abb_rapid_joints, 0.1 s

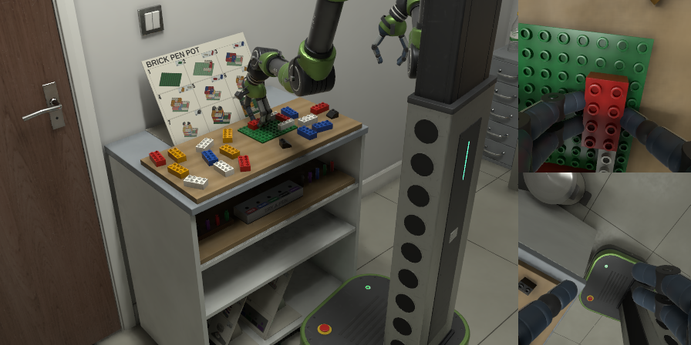R joints 55 -17 131 42 -105 109, 285 -396 205, 0 0 -100, -87 -50 0, 46, tips 0 -32 145, 12 31 147, -12 31 147. L joints -28 16 69 -15 -53 -153, 549 -6 46, -10 2 -100, 99 -11 -10, 25, tips 0 20 143, 12 -22 146, -12 -22 146. Torso joints 772. Base. Camera -683 1331 930, 58 -63 -51, -75 -66 -3
T_ROB_R: MoveAbsJ [55.4,-16.9,130.8,41.6,-105.4,109.1], vmax, fine, tool0;
T_ROB_R: g_MoveTo 46.0;
T_ROB_R: Set_thumb [0.0,-32.1,145.3];
T_ROB_R: Set_index [11.5,31.0,146.6];
T_ROB_R: Set_middle [-11.5,31.0,146.5];
T_ROB_L: MoveAbsJ [-27.9,16.0,68.8,-15.3,-53.3,-153.0], vmax, fine, tool0;
T_ROB_L: g_MoveTo 24.7;
T_ROB_L: Set_thumb [0.0,20.0,143.4];
T_ROB_L: Set_index [11.5,-21.5,146.4];
T_ROB_L: Set_middle [-11.5,-22.1,145.9];
Set_torso [772.1];
Set_base [0.0,0.0,0.0];

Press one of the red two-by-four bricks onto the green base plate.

T_ROB_R: MoveAbsJ [55.2,-16.7,130.8,41.5,-105.4,109.5], vmax, fine, tool0;
T_ROB_R: g_MoveTo 46.1;
T_ROB_R: Set_thumb [0.0,-32.1,145.4];
T_ROB_R: Set_index [11.5,31.6,146.5];
T_ROB_R: Set_middle [-11.5,31.6,146.5];
T_ROB_L: MoveAbsJ [-27.6,16.4,65.7,-15.0,-51.6,-152.8], vmax, fine, tool0;
T_ROB_L: g_MoveTo 10.0;
T_ROB_L: Set_thumb [0.0,-9.0,129.4];
T_ROB_L: Set_index [11.5,5.5,135.4];
T_ROB_L: Set_middle [-11.5,2.9,135.9];
Set_torso [771.2];
